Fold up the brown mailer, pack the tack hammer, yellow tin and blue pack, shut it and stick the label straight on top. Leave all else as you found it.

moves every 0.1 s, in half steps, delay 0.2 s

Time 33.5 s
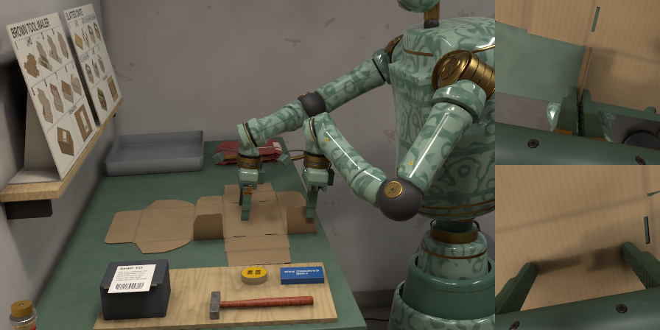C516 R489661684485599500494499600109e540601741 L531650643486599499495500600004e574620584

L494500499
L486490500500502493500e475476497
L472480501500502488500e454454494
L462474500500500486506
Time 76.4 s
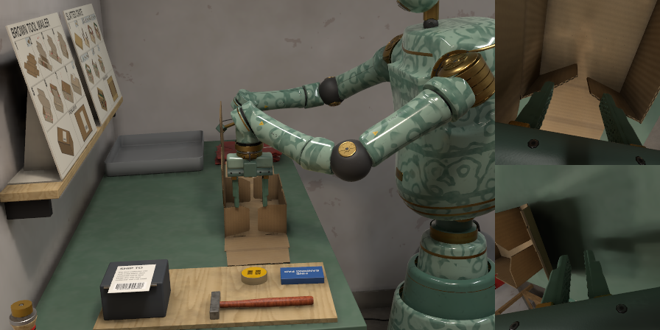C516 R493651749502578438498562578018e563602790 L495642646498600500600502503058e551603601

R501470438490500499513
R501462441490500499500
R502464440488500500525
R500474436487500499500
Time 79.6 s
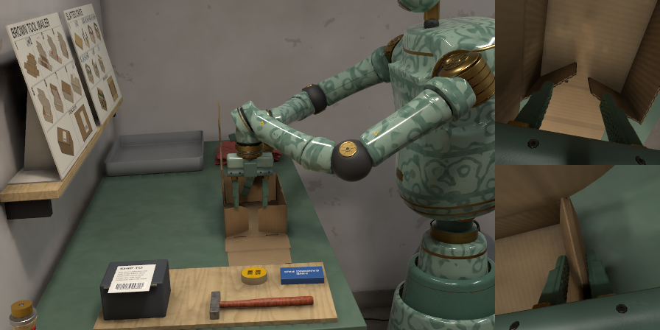C516 R489654704458591499497500600020e546600768 L495642646498600500600502504060e551603601

R493508511500502500493
R493508511500502500493 L507528500
R494506509501502502494
R493506507503502501495
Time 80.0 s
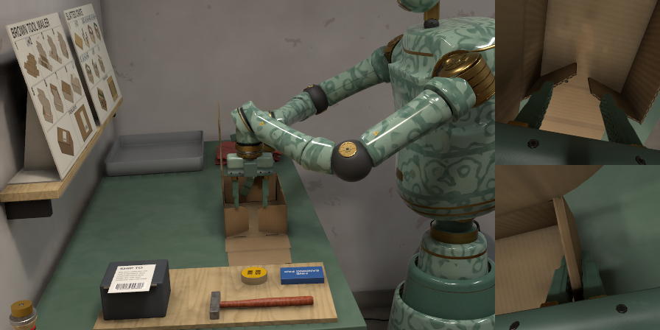C516 R489654706458591498496501600010e547600769 L495642646498600500600502503059e551603601

hold
hold
R496512505500502500509
R499520503
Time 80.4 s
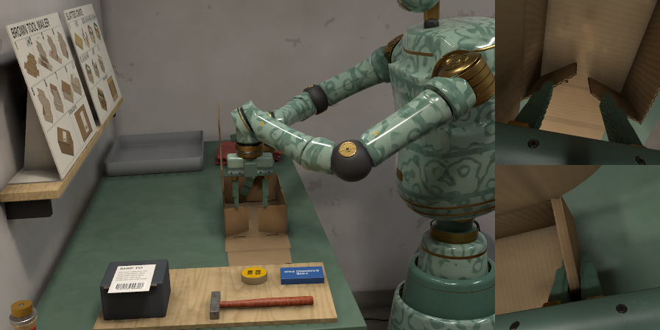C516 R489655706458591498496500600008e547600769 L495642646498600500600502503059e551603601

R500530504
R500536504501502497510
R501538502500502496504 L507530503
R497536499502502499497
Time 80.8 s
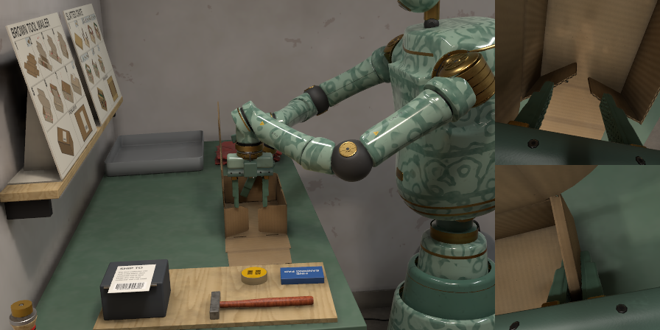C516 R489657706457590498496500600020e548602769 L495642646498600500600502503059e551603601

R497534499
hold
R496532500501502502497
hold
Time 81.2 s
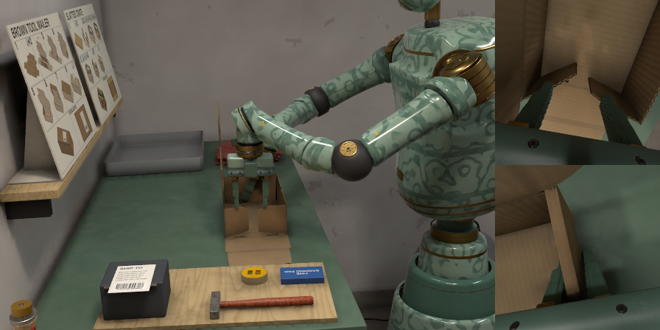C516 R490658706459591498496500600017e548602768 L495642646497600500600503504059e551603602

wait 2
R496534500
R494536499
R494540499
R494542499
R494542499503502505500
L507532503
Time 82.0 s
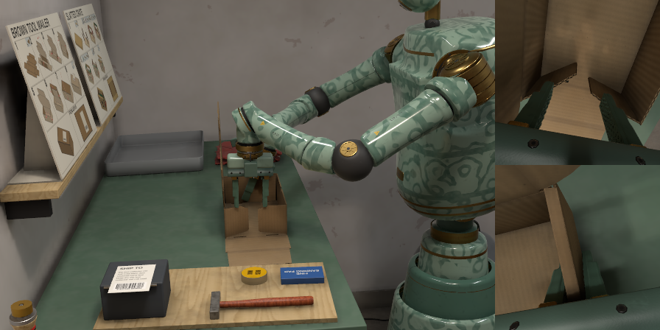C516 R490658705460592497496501600014e548602768 L495642646497600500600503504059e551603602

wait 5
R493548497
R493552497
R494504499500500500500 L493504500500500500500
hold
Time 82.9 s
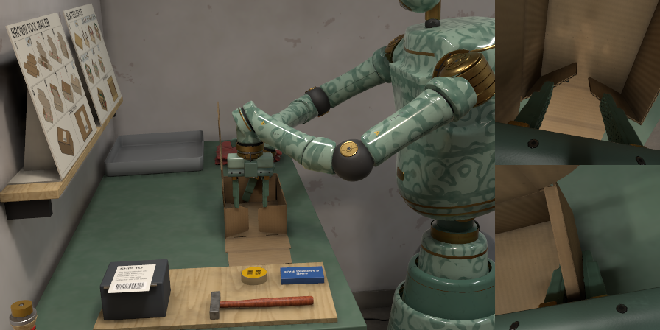C516 R490658705460592497496502600014e548602768 L495642646497600499600503504059e551603602

R490506499 L496506498501500497500
hold
hold
R499518498
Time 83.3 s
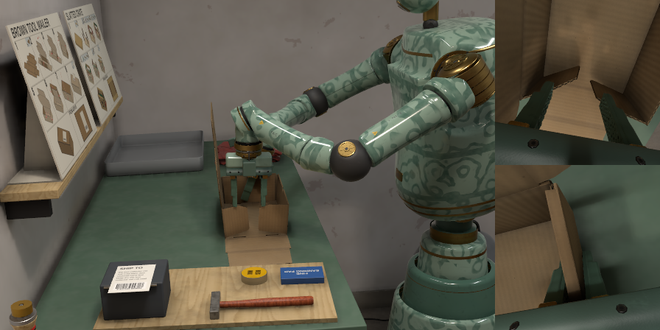C516 R489658705462592497496502600014e547602768 L494642646497600499600503504059e551602601

R500528496
R501536494
R500544493
R500552493
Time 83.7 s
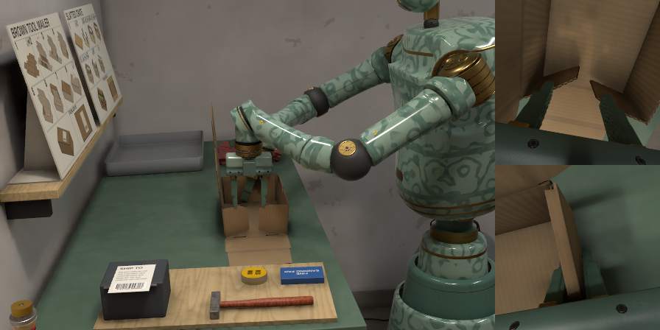C516 R489658705461592497496502600014e547602768 L494642646497600499600503504059e551602602

R500560493
R494504499500500500500 L494504499 B500500500
R494502499500500500500
L496504498500500500500
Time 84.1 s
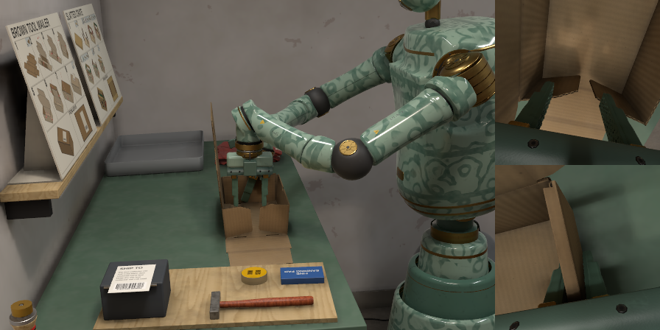C516 R490658705465593497495502600015e547602767 L494642646497600500600503504059e550602602

hold
L502506499
L502506499
R501516497
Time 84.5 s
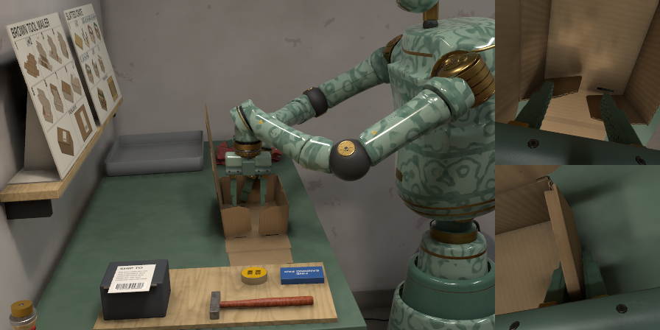C516 R488658705463593497495502600014e547602767 L493642646496600500600504504059e550602601

R501524494
R501532494
R503538493
R503546493
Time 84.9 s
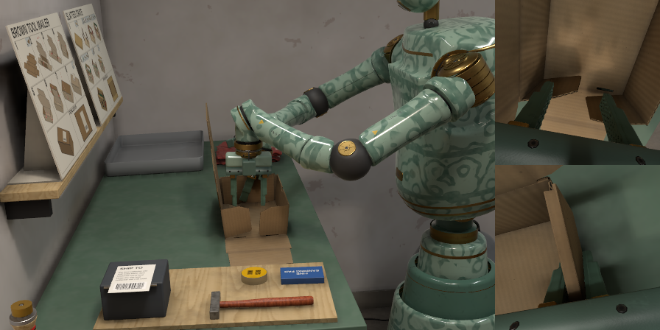C516 R488658705463593497495501600015e547602767 L494642646496600499600504504059e551602602

R503552493
R503560493
R494504499500500500500
R494502499
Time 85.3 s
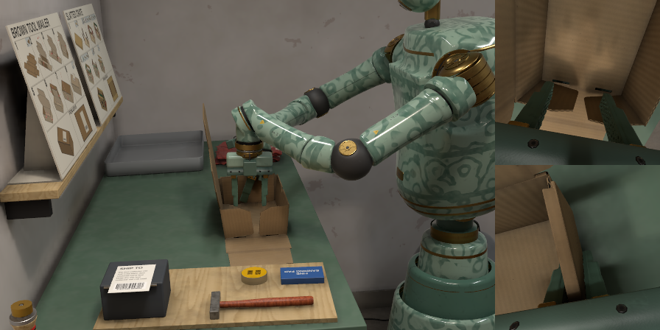C516 R489659704464593497495502600015e547602766 L494642646497600500600503504059e551602602

hold
hold
hold
R502518499
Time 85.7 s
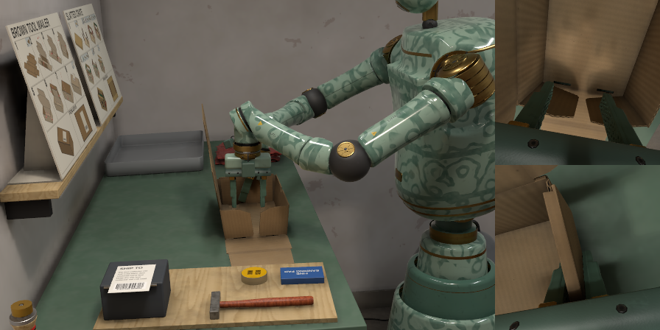C516 R488658704465594497495501600014e546602765 L494642646497600500600503504059e551602601

R502526496
R502536496
R504544495
R502552496
